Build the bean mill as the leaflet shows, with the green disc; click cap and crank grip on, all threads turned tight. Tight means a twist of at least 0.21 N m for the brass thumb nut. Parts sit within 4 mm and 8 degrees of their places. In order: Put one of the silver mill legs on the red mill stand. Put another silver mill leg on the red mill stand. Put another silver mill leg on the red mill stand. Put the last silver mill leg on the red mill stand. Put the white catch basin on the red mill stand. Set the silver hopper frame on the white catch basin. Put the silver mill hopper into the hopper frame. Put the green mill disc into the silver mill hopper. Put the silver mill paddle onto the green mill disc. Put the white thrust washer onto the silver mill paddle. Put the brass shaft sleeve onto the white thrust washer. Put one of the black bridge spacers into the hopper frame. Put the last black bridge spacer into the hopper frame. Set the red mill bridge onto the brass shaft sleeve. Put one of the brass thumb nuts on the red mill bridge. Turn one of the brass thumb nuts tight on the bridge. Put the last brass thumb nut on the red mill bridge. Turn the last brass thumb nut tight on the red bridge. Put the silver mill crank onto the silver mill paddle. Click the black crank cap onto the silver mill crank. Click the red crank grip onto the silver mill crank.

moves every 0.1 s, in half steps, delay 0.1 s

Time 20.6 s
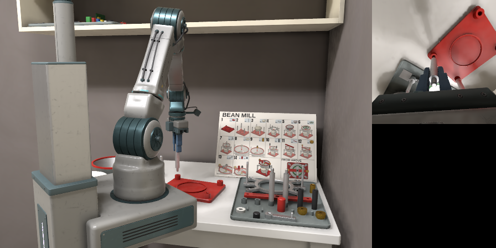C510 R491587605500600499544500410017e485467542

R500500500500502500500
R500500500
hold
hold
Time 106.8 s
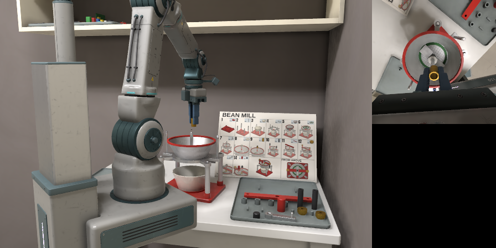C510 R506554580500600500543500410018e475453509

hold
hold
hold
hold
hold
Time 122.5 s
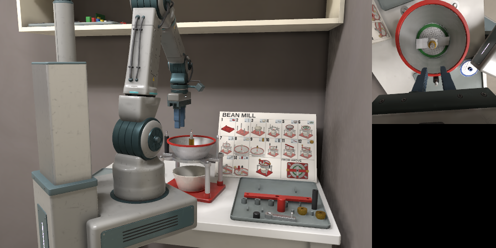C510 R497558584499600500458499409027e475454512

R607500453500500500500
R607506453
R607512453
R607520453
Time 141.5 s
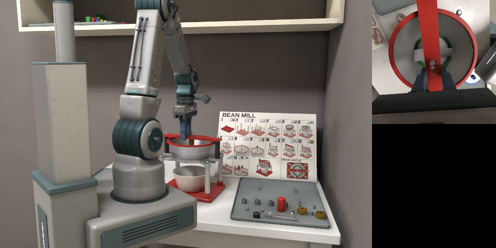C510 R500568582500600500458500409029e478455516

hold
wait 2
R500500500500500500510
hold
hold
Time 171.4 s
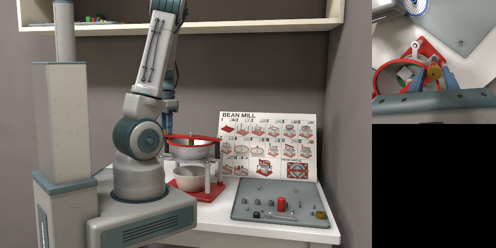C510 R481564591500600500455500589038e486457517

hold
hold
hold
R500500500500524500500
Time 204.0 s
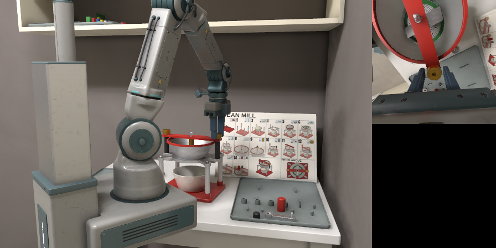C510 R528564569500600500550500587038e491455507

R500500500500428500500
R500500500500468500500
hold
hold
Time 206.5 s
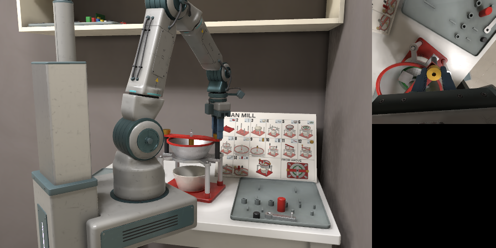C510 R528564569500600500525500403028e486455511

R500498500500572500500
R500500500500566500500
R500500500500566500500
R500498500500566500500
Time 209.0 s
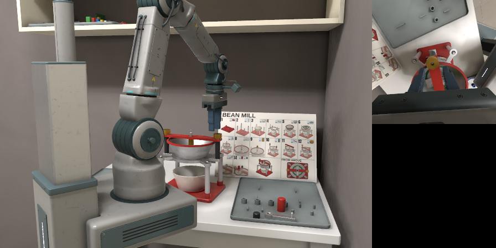C510 R524556571500600500450500414038e481454509

R391488546500466500500
R389496547499466502500
R390496550499466502500
R390496550500466500500
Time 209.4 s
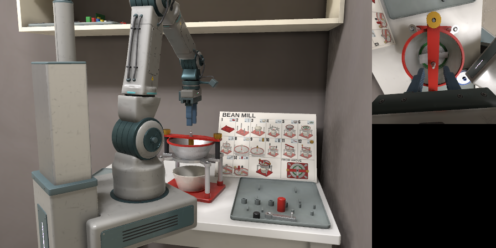C510 R502554581500600500471500404040e475453508

R393498547500466500500
R414512538500472500500
R443524526501482503500
R473520513501492503500
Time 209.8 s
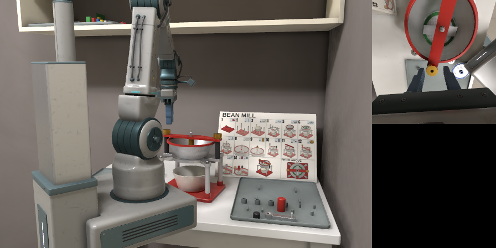C510 R483555589501600499492499400040e474453512

R489508503
hold
hold
hold
R503516499
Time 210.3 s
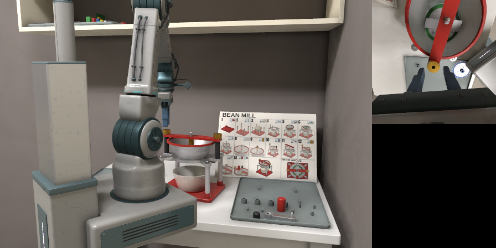C510 R481557590500600500494500400040e474454514

R504532500
R504540502
R502532501
R500520500
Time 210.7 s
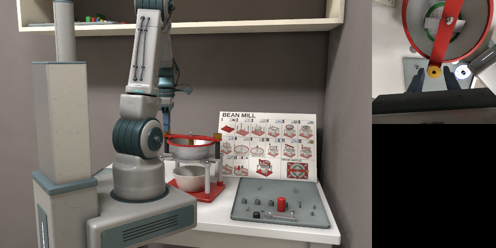C510 R481563591499600499494499400040e476455517

hold
hold
hold
R500500500500500500479
hold
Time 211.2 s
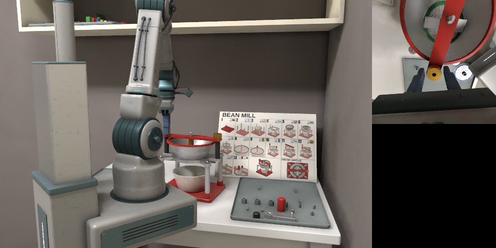C510 R481564591499600500494500400040e477455518

hold
hold
R500498500501504498500
R500498500501512498500
R500498500500518500500
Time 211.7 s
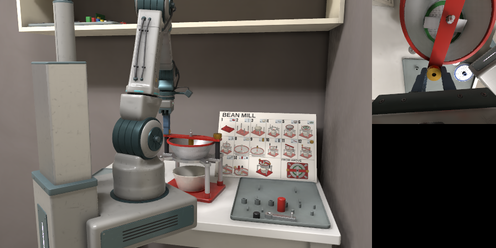C510 R481564591500600500492500400028e477455518

R501500498500522500500
R500500500500496500500
hold
hold
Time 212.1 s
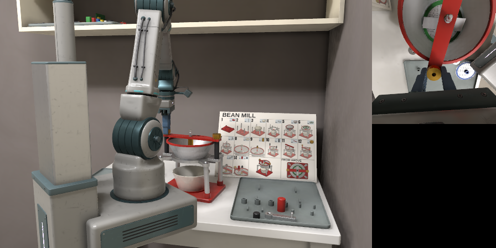C510 R481564591500600500489500401028e476455518

R500500500500502500500
hold
R501500498500502500510
R501500498500502500509
hold
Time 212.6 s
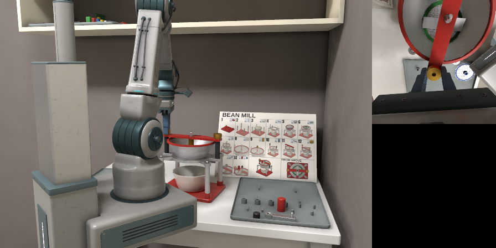C510 R481564591500600500490500401038e476455519

hold
R500496500
R500476500500498500500
R504456493500494500500
R526456464500472500500
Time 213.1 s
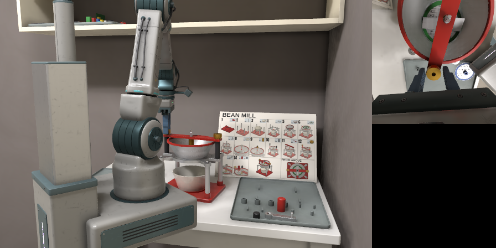C510 R481563591500600500489500401037e476455518

R551470434500446500500
R570482415500430500500
R572490411500426500500
R573500414500424500500
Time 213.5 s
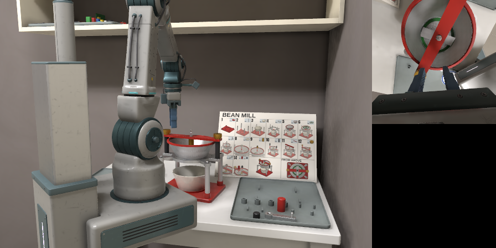C510 R490556580500600500520500402037e471452506

R577510419498424499500
R582522423498424499500
R581532428498424499500
R582540430500424500500
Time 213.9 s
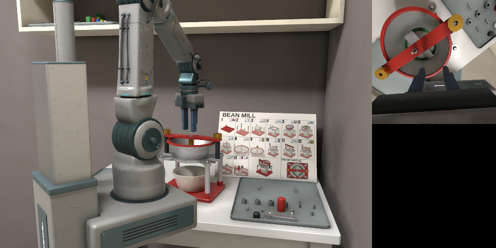C510 R505558563500600500566500425037e468451499

R583546433498424499500
R584550436498424499500
R583552438499424497500
R585554439501424498500
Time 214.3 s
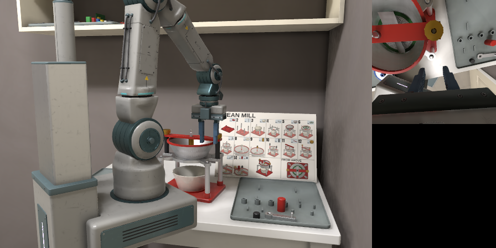C510 R521567550500600500595500468037e474452501

R582556439501424498500
R582560444498424499500
R581562446498424499500
R582566448500424500500
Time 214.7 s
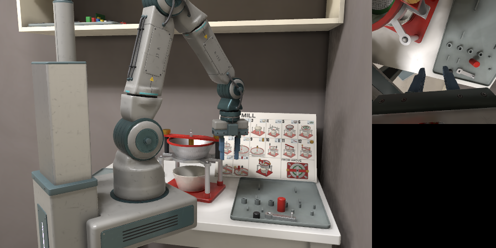C510 R537578538500600500598500519037e487454505

R580568447501424498500
R579570449501422498500
R578570451499424497500
R579572454499428497500
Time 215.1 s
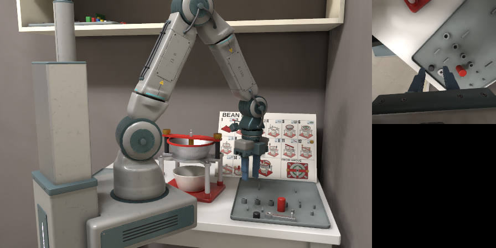C510 R553591527500600500575500566037e506461506

R575570456501436498500
R563562466501456498500
R550550474500476500500
R526530489
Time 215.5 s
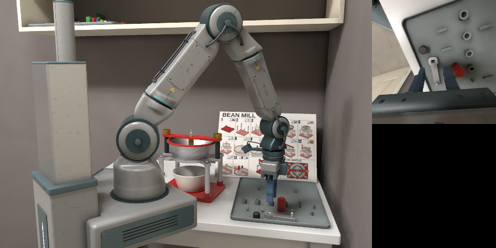C510 R568605518500600500541500591037e524471501

R511512497
R500500500499500497500
hold
hold
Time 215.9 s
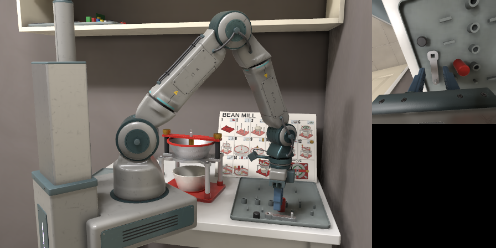C510 R571609516500600500537500593037e529475500

R500500500
hold
R500510500
R500528500500498500500
R500542500
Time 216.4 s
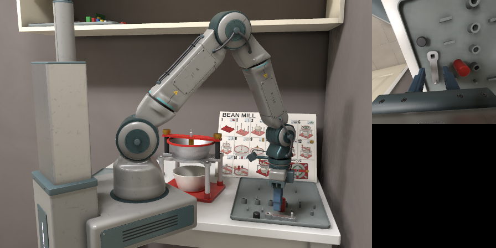C510 R571610516500600500537500593037e529475501

R500544500500498500500
R498532499
hold
hold
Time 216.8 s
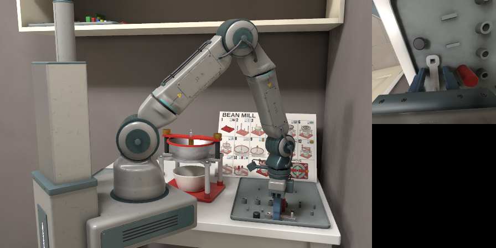C510 R571618516500600500536500593037e534480502

R500500500
hold
R500500500500500500463
hold
hold
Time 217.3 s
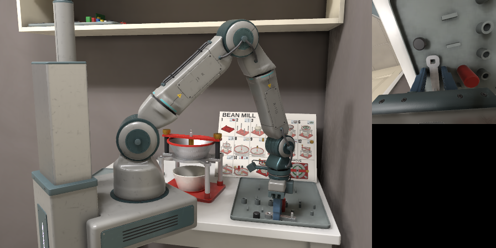C510 R571618516500600500536500593017e534480502

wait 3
R500476500
R495452504500504500500
R475428516500516500500
R452422531502530501500
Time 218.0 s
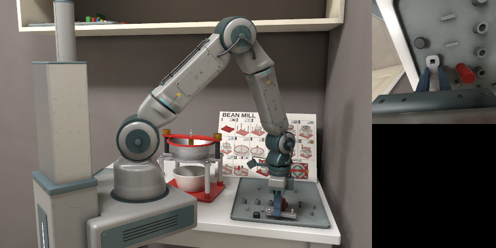C510 R571614517500600500537500593017e531477501

R435420542500540500500
R427424547499546502500
R425430551499550502500
R423430552501550503500
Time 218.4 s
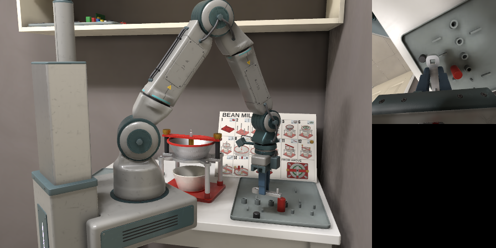C510 R560598524501600500559500581017e515465505

R423430552502550501500
R424430550500550500500
R425430551499550502500
R425430551499548502500
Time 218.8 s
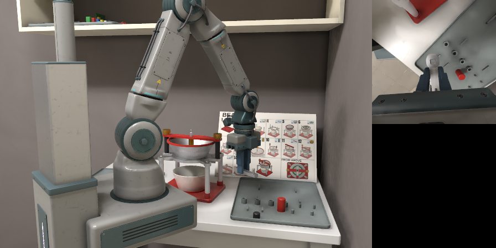C510 R544584534501600500583499556017e495457507

R424430550501548503500
R423430552502550501500
R426432558500550500500
R429436564499550502500
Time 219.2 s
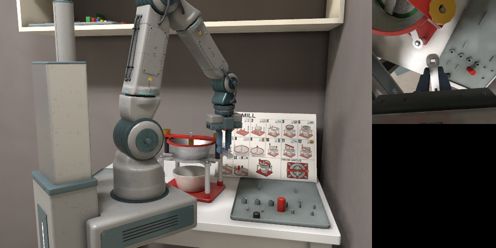C510 R529570545500600500597500525017e478453503

R434444573499550502500
R435450579501550503500
R433460584500550500500
R432468581500546500500
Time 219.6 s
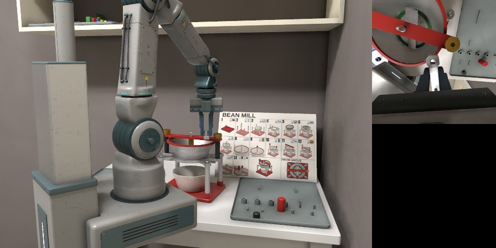C510 R516558559500600500600500490017e471452500

R438488569500534500500
R452504552502520501500
R473510529
hold
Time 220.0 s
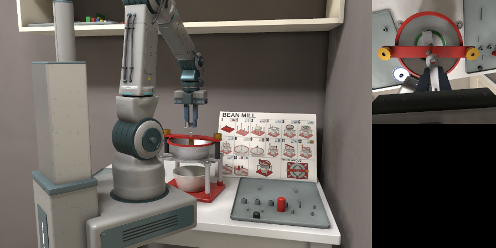C510 R504555573501600499594499466017e472452504

hold
hold
hold
hold
hold
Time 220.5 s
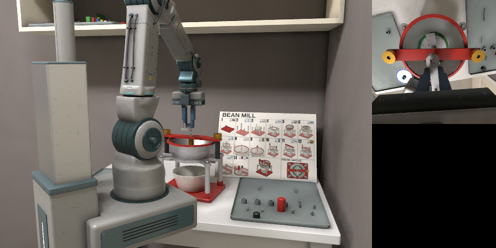C510 R502556574500600500594500465017e472452504

R500502500
R500506500
R500510500
R500512500
R500512500
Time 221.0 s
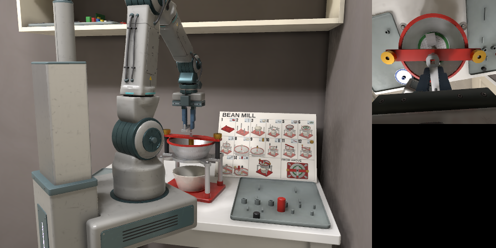C510 R502557574500600500594500465017e472452505

R500512500500502500500
R500512500
R500514500
R500512500
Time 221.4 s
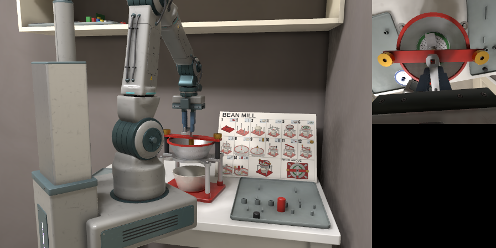C510 R502560574500600500594500465017e473452506

R500512500
R500512500
R500512500
R500512500
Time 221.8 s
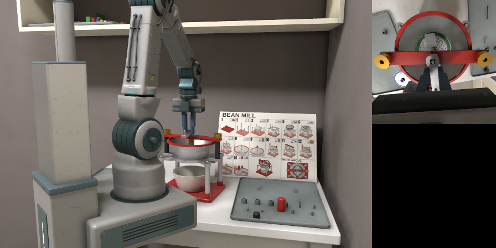C510 R502562574500600500594500465017e475453507

R500512500
hold
R500500500
hold
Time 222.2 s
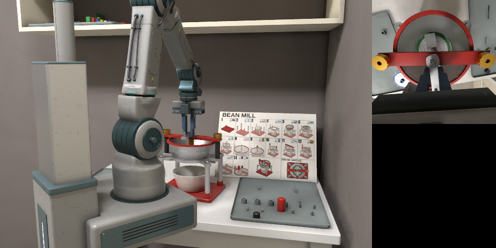C510 R502564574500600500594500465017e475453508

hold
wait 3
R500500500500500500513
hold
hold
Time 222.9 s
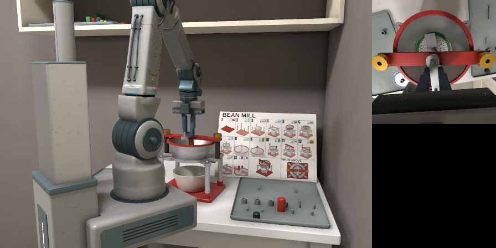C510 R502564574500600500594500465026e475453508

hold
hold
R501484498
R501462498
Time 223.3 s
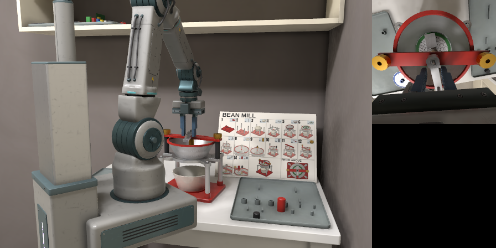C510 R502564574500600500594500465030e475453508

R518460483500498500500
R542478459500496500503
R566504435500496500500
R574522424500496500500
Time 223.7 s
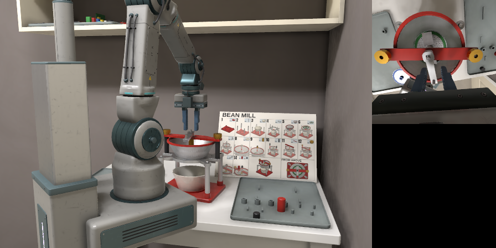C510 R506558571500600500594500466032e472452504

R575536422500496500500
R573544423500496500500
R569552426498494499500
R564558427498494499503
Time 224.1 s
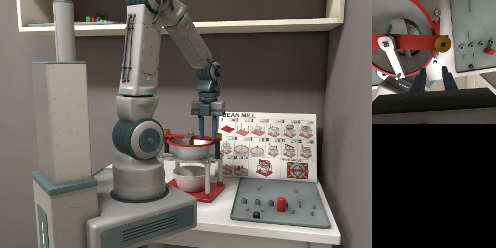C510 R521564556500600500595500469033e474452502

R562566431
R560570430500496500500
R558574433500494500500
R557574435
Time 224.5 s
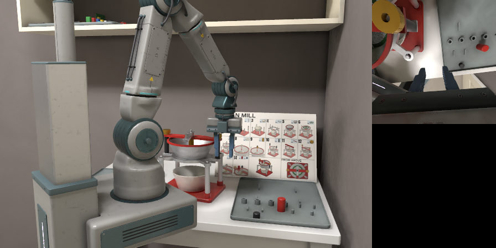C510 R533577541500600500596500472036e484454505

R556576437499496497500
R558578438499494497500
R554580441500494500503
R555580443500496500500
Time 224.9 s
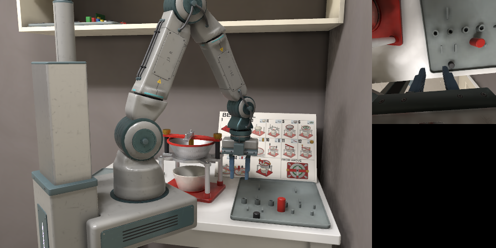C510 R544592528500600500597500476036e501459508

R547572450
R539560462
R523538478
R510516490
